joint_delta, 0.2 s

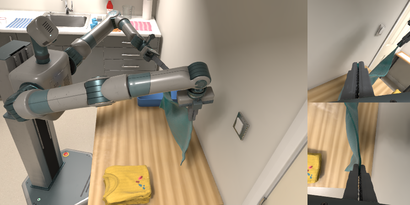R joints 118 11 -123 25 -37 96 -93, 800 -176 1190, 8 31 -95, 95 26 17, 3. L joints 138 64 -128 126 51 -21 93, 651 213 1182, 77 -57 -30, -38 -78 51, 3. Torso joints 631. Base. Camera 704 -914 1798, -7 79 -61, 98 16 8

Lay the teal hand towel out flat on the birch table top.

R503502502511503497508502 L494497542500605428528499 T499
